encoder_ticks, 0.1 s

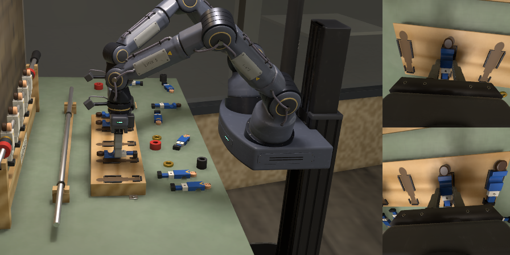R joints -24 56 -4 73 -13 56 29, 556 -1 75, 2 9 -100, 0 -100 -9, 29. L joints 5 44 9 81 -37 59 21, 557 240 73, 2 9 -100, 0 -100 -9, 29. Torso joints 537. Base. Camera 638 1759 779, -18 -91 -38, -98 17 6
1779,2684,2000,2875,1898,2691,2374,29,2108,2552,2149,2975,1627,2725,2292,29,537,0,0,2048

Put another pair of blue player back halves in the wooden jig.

1781,2682,2000,2879,1898,2688,2372,0,2105,2552,2149,2976,1627,2725,2295,0,537,0,0,2048
